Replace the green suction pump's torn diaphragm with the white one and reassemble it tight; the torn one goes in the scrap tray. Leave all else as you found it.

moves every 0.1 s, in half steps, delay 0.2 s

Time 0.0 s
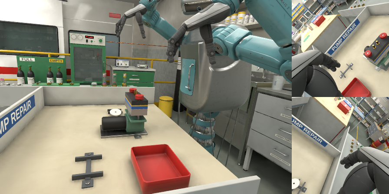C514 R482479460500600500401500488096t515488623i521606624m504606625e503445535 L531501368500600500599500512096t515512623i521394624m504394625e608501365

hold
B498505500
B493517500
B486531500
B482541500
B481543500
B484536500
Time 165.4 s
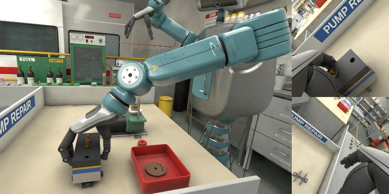C514 R491479467500600500401500488096t515488623i521606624m504606625e515444543 L469563344500600500596500527058t515490624i524417625m507417626e560488345

Lt500501500i500499500m500499500
Lt501484498i499508499m499508498
Lt503467492i499518497m499518495
Lt504454485i498524495m499524492
Lt504456485
Lt504454484i498525495m499525493
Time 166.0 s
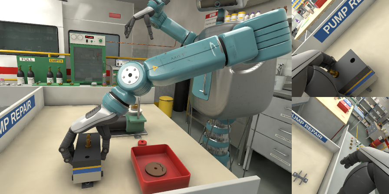C514 R491479467500600500401500488096t515488623i521606624m504606625e515444543 L469563344500600500596500527050t515485624i524420625m506420625e560488345

Lt504455484
hold
L500492500
L500476500e503484497
L502454507
L508434521
L516418533
L516410542
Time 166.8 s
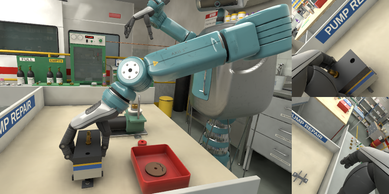C514 R491479467500600500401500488096t515488623i521606624m504606625e515444543 L469559345500600500596500527049t515485625i523421625m506421626e561485344

L518408546
L521408549
L523412551e513470495
L524418557e507472498
L529436570e501474501
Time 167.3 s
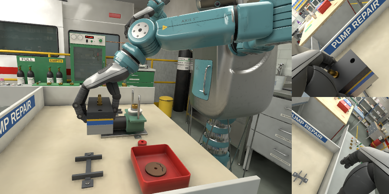C514 R491479467500600500401500488096t515488623i521606624m504606625e515444543 L473537355500600500596501527049t515485625i523421625m506421626e567479341

L535458581
L541480589501498499500
L541490592
L539494593
L538496592
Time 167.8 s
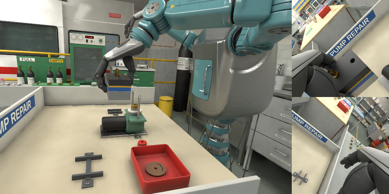C514 R491479467500600500401500488096t515488623i521606624m504606625e515444543 L482524375500600500596500527049t515485625i523421625m506421626e568473341

L538498586e465484520
L533498576
L527502557
L516510536
L506512517t503454483m500524492
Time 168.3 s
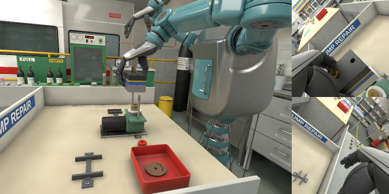C514 R491479467500600500401500488096t515488623i521606624m504606625e515444543 L491523398500600500596500528049t515485625i523421625m506421626e559471346

L503506506
L501498501
hold
hold
L499498501499498501500
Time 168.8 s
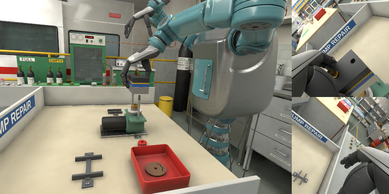C514 R491479467500600500401500488096t515488623i521606624m504606625e515444543 L493526403500600500596500528049t514485624i524421625m507421626e556471347

L497502503497496500500
L500504503497496500500
L501504501
L501504501
L500502500
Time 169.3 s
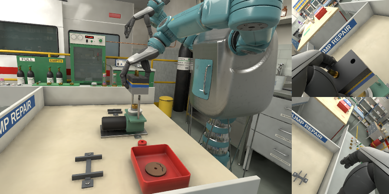C514 R491479467500600500401500488096t515488623i521606624m504606625e515444543 L493527403500600499595500530049t514485624i524421625m507421626e555472348

L500502500
L500502500
hold
hold
hold
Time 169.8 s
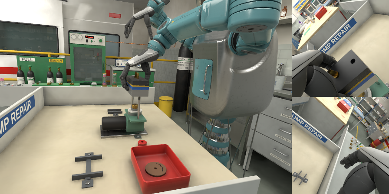C514 R491479467500600500401500488096t515488623i521606624m504606625e515444543 L493529403500600499595501530049t514485624i524421625m507421626e555472348

L500498500
L500504500t505454483
L503508500
L503508500
L500508500
L500506500
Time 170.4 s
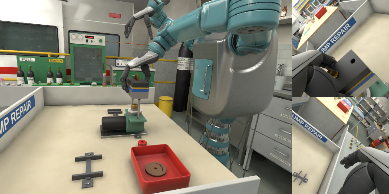C514 R491479467500600500401500488096t515488623i521606624m504606625e515444543 L493530403500600499595501530049t514485624i524421625m507421626e555473348

L500504500
hold
L500498500
hold
hold
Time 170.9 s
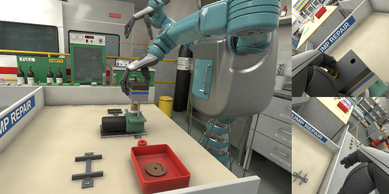C514 R491479467500600500401500488096t515488623i521606624m504606625e515444543 L493533403500600499595501530049t514485624i524421625m507421626e554474348

hold
L501504501
L501514501t506454483
L501520501e497504500
L500520500e497504500
L500518500e499506499
L500514500e497506503
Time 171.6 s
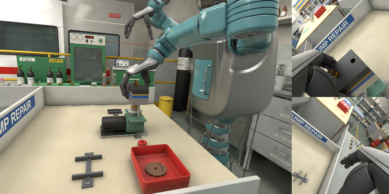C514 R491479467500600500401500488096t515488623i521606624m504606625e515444543 L493537403500600499595501530049t515485625i524421625m507421626e554476348

L501508501
hold
hold
hold
L500506500
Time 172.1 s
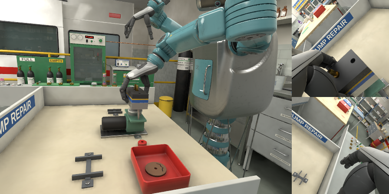C514 R491479467500600500401500488096t515488623i521606624m504606625e515444543 L493540403500600499595501530049t515485625i524421625m507421626e553477349

L501518499500502500500
L501524499
L500520500
L500510500
hold
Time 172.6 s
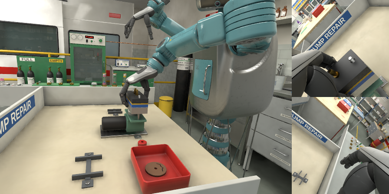C514 R491479467500600500401500488096t515488623i521606624m504606625e515444543 L493544403500600499596500529049t515485625i524421625m507421626e553479348

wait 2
L500502500t502475495i499513498m499512497
L500500500t499500500i500501500m500501500
Lt500501500i500499500m500499500
Lt500501500i500498500m500498500
Lt500501500i500498500m500498500
Lt500501500i500497500m500498500
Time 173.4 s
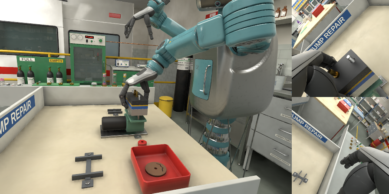C514 R491479467500600500401500488096t515488623i521606624m504606625e515444543 L493545403500600499596500529054t515488625i524420625m507420626e553480349

Lt500508499i500492500m500493500
Lt500508500i500490500m500491500
Lt500506500i500494500m500494500
Lt500501500i500499500m500499499
Li500502500
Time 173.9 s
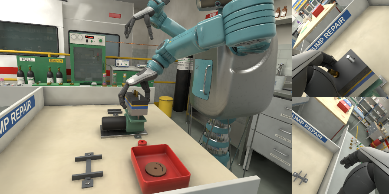C514 R491479467500600500401500488096t515488623i521606624m504606625e515444543 L493545403500600499596501529070t515495624i524410626m507411626e553480349

hold
L500492500
L500480500
L500464500
L500448500
L500440500e507468495
L500438500e506464500
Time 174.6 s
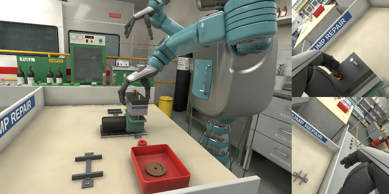C514 R491479467500600500401500488096t515488623i521606624m504606625e515444543 L493541403500600499596501529069t515495624i524411626m507412625e554478348

L500448500
L500460500
L500478500
hold
hold
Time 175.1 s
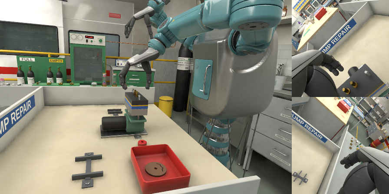C514 R491479467500600500401500488096t515488623i521606624m504606625e515444543 L493527403500600499596501529069t515495624i524411626m507412625e555471348

hold
L502500515t500494500i500505500m500506500
L503500535t500488500i500510500m500511500
L503500559t500488500i500511500m500512500
L503502576503500500500t500494500m500506500
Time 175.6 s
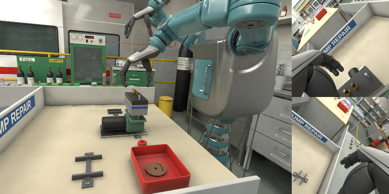C514 R491479467500600500401500488096t515488623i521606624m504606625e515444543 L493526405500600499596501529063t515492624i524414626m507415625e555471348

L504510588t500490499i499505499m500505499e436492561
L504522590t500501500i500502500m500502500e434496569
L503550573500502500500t500497500i500503500m500503500
L504576552t501488498i500508499m499506499
L503594532t500499500i500502500m500501500
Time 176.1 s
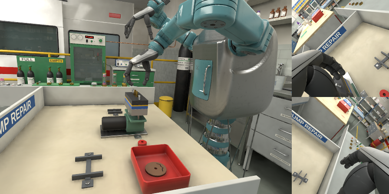C514 R491479467500600500401500488096t515488623i521606624m504606625e515444543 L494529426500600500596500529041t515481624i524424625m507425625e539469362

L501596523t500492499i499505499m500504499e479556529
L501590517t499505501i500497501m500498501e484548523
L501578514e490544520
L502558510e494536516
L502538504i500499500e498522509
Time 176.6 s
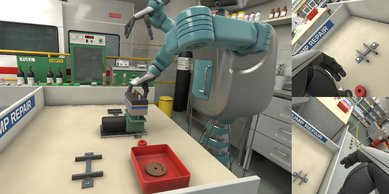C514 R491479467500600500401500488096t515488623i521606624m504606625e515444543 L494553434500600500596500528032t515476624i523428625m506428625e531482371

L501520501
hold
hold
hold
L499512499
L499526499
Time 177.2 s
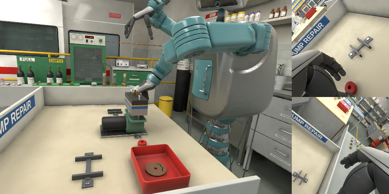C514 R491479467500600500401500488096t515488623i521606624m504606625e515444543 L494560435500600500596500528037t515479624i524427626m506427625e530488374

L500532500
L500528500
L500516500
hold
hold
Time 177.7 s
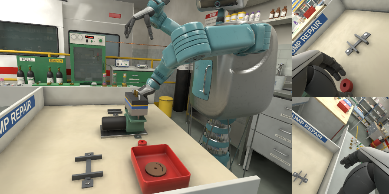C514 R491479467500600500401500488096t515488623i521606624m504606625e515444543 L494566435500600500596500528037t515479624i524427626m506427625e530492374

Lt500497500i500503500m500503500
Lt500495500i500505500m500505500
Li500505500
Lt500496500i500505500m500505500
Lt500496500i500506500m500505500
Lt500496500i500506500m500505500
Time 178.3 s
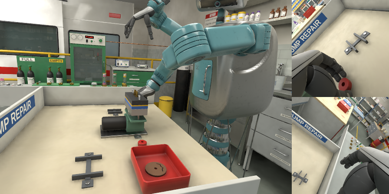C514 R491479467500600500401500488096t515488623i521606624m504606625e515444543 L494567435500600500596500528028t515475624i524431626m506432625e530492374

Lt500496500i500506500m500505500
Lt500499500i500501500m500501500
Lt501494499i500502499m500502499
Lt501489497i499504498m500504498
Lt501486496i499506498m500506497
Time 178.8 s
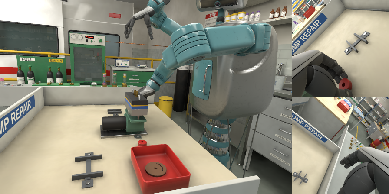C514 R491479467500600500401500488096t515488623i521606624m504606625e515444543 L494566435500600500596500528022t515473625i524437626m506436626e530492374

hold
L500498500t501487496i499507498m500507497
L500482500
L499458499
L498432493500492500500t501487497e500460492
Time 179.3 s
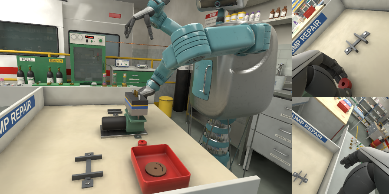C514 R491479467500600500401500488096t515488623i521606624m504606625e515444543 L494566435500600500596500528020t515471624i524437625m506436625e530492374

L497412486500486500500e501446490
L495398482500482500500e504440487
L493392480500480500500e507440490
L493394478500476500500e508442491
L492402473500472500500e508448494
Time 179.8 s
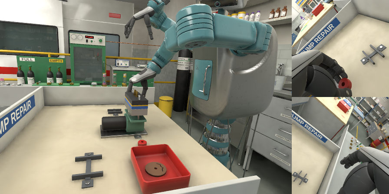C514 R491479467500600500401500488096t515488623i521606624m504606625e515444543 L493545432499600500592500538020t515471624i524437625m507436625e531481371

L492430468500466497500e506466497
L490458464500464497500e504480498
L490482464500462500500e503482500
L490492464499462501500e500474508
L490500466497464500500e500470508
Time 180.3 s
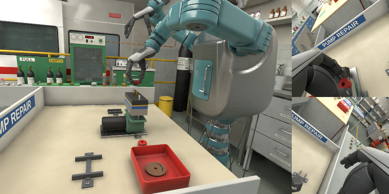C514 R491479467500600500401500488096t515488623i521606624m504606625e515444543 L491526424500600501578499563020t515471624i524437625m507436625e533470370

L490504469500468500500e502474507
L493510478500478500500e501488501
L497514486500486500500
L498510493
hold
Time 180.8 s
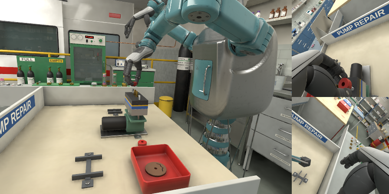C514 R491479467500600500401500488096t515488623i521606624m504606625e515444543 L490527416500600500558500582020t515471624i524437625m507436625e533464371

hold
hold
L500504500500498500500
L500506500
L500508500
L500510500
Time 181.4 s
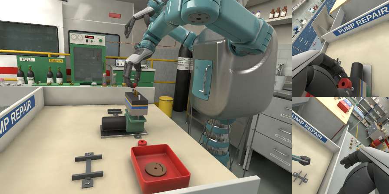C514 R491479467500600500401500488096t515488623i521606624m504606625e515444543 L489528415500600500555500583020t515471624i524437625m507436625e533465371

L500514500
L499516501500508500500
L500516500499542499500
L500506500500578500500e540496444
L501500499500594500500
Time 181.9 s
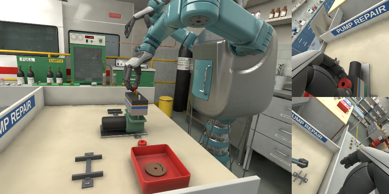C514 R491479467500600500401500488096t515488623i521606624m504606625e515444543 L489531415500600500560500580019t515471624i524438625m507436625e533467371

L501502499500600500500
L501502499500600500500e566508433
L503502500501600501500
L503502500500598500500
L503502500501592499500e540498471
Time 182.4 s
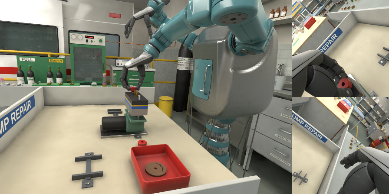C514 R491479467500600500401500488096t515488623i521606624m504606625e515444543 L490531415500600499600500497019t516471624i524437625m507436625e550468352

L500502500503560500500
L500500500501524501500
Lt499487496m500506498
hold
Lt499490497i499505499m500505499
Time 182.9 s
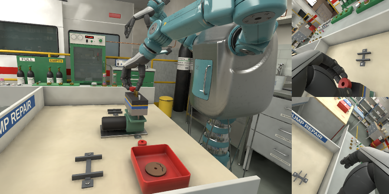C514 R491479467500600500401500488096t515488623i521606624m504606625e515444543 L490531415499600500588500453019t516471624i524437625m507436625e556468348

Lt500496499i500502499m500502499
Lt501500500i500499500m500500499
Lt501501500i500499500m500499500
Lt500502500i500498500m500498500
Lt500502500i500498500m500498500
Lt500505500i500494500m500495500
Lt500505500i500493500m500494500
hold
Lt499502500
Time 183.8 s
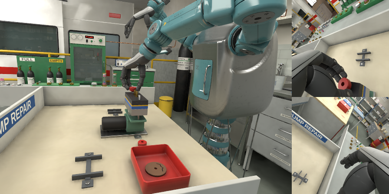C514 R491479467500600500401500488096t515488623i521606624m504606625e515444543 L490531416500600500589500454027t516474624i524433625m507432625e556468348

L500500500500496500500
L501502499501466499500e493512502
L501502499501430499500
L500500500500406500500
L497496503499400501500
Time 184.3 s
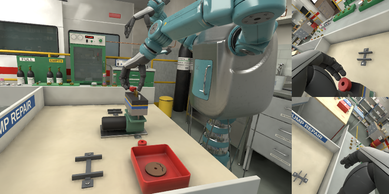C514 R491479467500600500401500488096t515488623i521606624m504606625e515445543 L490532415500600500593500462036t515478624i524428625m507427625e555468348

L486498515499426501500
L469498528499466501500
L476500511
L500500479
L508500459
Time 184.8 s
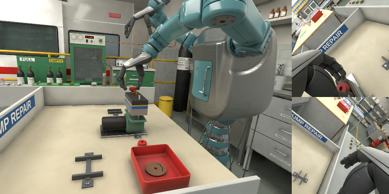C514 R491479467500600500401500488096t515488623i521606624m504606625e515445543 L487531418500600500596500528036t515478624i524428625m507427625e542468359

L499502453e530496473
L483502463e519496485
L468500476t496493499
L462502497t498492499
L464502519t501491499
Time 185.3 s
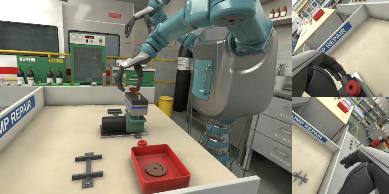C514 R491479467500600500401500488096t515488623i521606624m504606625e515444543 L485531410500600500596500528042t514484625i524428625m507427625e546468355

L479500535
L499500543t505495500
L517502537t506500500
L532502524t506504501
L538504503t504507501
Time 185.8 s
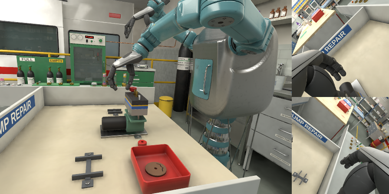C514 R491479467500600500401500488096t515488623i521606624m504606625e515444543 L479531414500600500596500528029t512472623i524428625m507427625e541469360

L536504481t501510502
L524504465t497511502e527496473
L506502454t492510502
L487504458t491506501
L468502473t489498500
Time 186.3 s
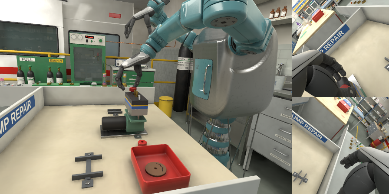C514 R491479468500600500401500488096t515488623i521606624m504606625e515444543 L487532414499600500596501528039t525482625i524428625m507427625e545468356

L462502497t492493499
L465500520t496490499
L480500533t501489499
L496500543t506491499
L515502540t510496500
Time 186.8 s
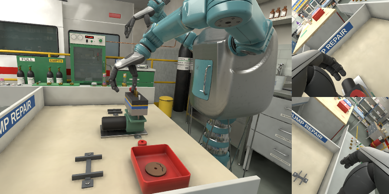C514 R491479467500600500401500488096t515488623i521606624m504606625e515444543 L480532411500600499596500528040t505482624i524428625m507427625e543469358

L532502527t511503501
L540504504501500499500t508507502e511496488
L539504481t504512503e522494479
L525504466t499513503
L508504456t493514502
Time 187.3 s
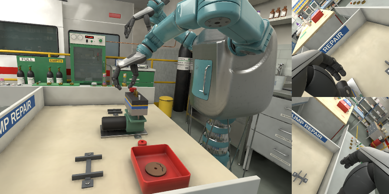C514 R491479468500600500401500488096t515488623i521606624m504606625e515444543 L483532417499600500596501528026t520468622i524428625m507427625e541468360

L488506457t492510501
L469506469t491501500
L463502496t490493500
L464500519t492488500
L476500535t498486500
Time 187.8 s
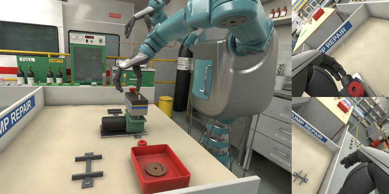C514 R491479467500600500401500488096t515488623i521606624m504606625e515444543 L483532409501600500596499528049t516492625i524428625m507427625e546469356

L493500543t504487499
L515500540t512489500
L530500533t515494501e492490512
L540500515t517505503e504492498
L541502488t512512503
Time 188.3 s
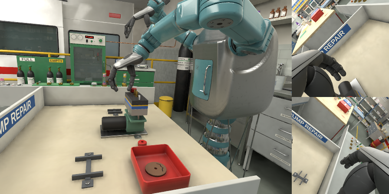C514 R491479467500600500401500488096t515488623i521606624m504606625e515444543 L480532415500600500596500528026t502469621i524428625m507427625e541469360

L528502469t507519504
L511504456t498521504
L491508459t491522504
L476510467t483520503
L472512483t478514502
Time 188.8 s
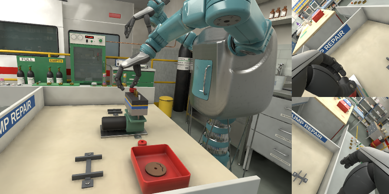C514 R491479468500600500401500488096t515488623i521606624m504606625e515444543 L486531414499600501596501528027t534469622i524428625m507427625e545468356

L473512503t474508502
L484512518t473500501
L500514527t475494500e478496524
L518514522t482491499
L533512511t484490498
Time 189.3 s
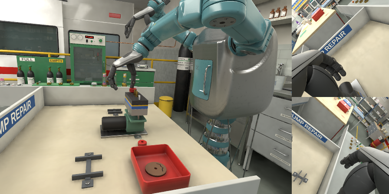C514 R491479468500600500401500488096t515488623i521606624m504606625e515444543 L479531414500600501596500529050t525493625i524428625m507427625e542469359

L545512495t488492498
L553512481t489496499
L541510476
Lt496497500
Lt508500501
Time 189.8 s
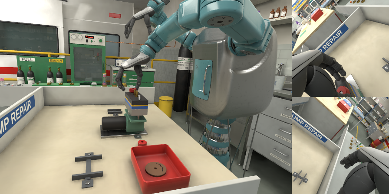C514 R491479467500600500401500488096t515488623i521606624m504606625e515444543 L489533416500600500596500529036t505479623i524428625m507427625e544469357

Lt511501501
hold
L495500482t505501500
L487498461
L473498459
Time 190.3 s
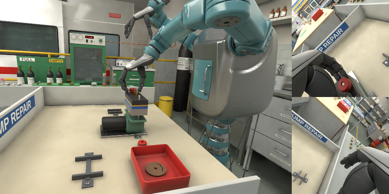C514 R491479467500600500401500488096t515488623i521606624m504606625e515444543 L490533415500600500596500528036t514478624i524428625m507427625e545469356

L455498472e503498497
L453500501e482496516
L463500529e467492533
L483502542
L501502547
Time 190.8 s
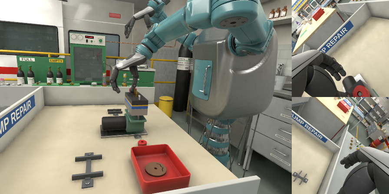C514 R491479467500600500401500488096t515488623i521606624m504606625e515444543 L481533409500600500596500528036t514479624i524428625m507427625e544469357

L519502539t505503501
L534502525t504506501
L547504502t502508501
L552504485t499509501
L540504483t497508501
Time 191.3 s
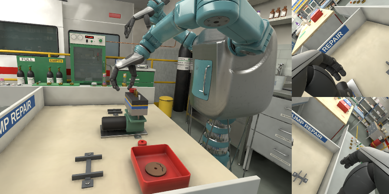C514 R491479468500600500401500488096t515488623i521606624m504606625e515444543 L482532418500600500596500528031t518474624i524428625m507427625e540468361

L519502491t496504501
Lt498499500
Lt499497500
Li500499500m500499500
L500486500
